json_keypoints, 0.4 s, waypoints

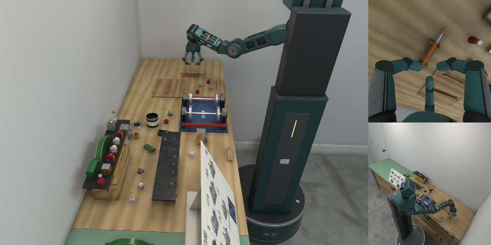R 404 494 86, 0 0 -100, -100 1 0, 32, tips 0 -25 136, 21 12 136, -21 12 136. Base. Camera -1317 496 854, 81 2 -58, 3 -100 1
{"arm": {"points": [403.6, 493.8, 206.0, 429.8, 493.6, 86.1, 377.7, 493.9, 86.0], "thumb": [0.0, -24.6, 136.0], "index": [21.1, 12.2, 136.1], "middle": [-20.9, 12.1, 136.5]}, "base": [0.0, 0.0, 0.000]}

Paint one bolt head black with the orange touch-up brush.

{"arm": {"points": [402.8, 494.6, 132.8, 428.8, 494.4, 12.8, 377.0, 494.8, 12.8], "thumb": [0.0, -24.5, 136.0], "index": [20.6, 11.9, 137.0], "middle": [-20.9, 12.1, 136.9]}}
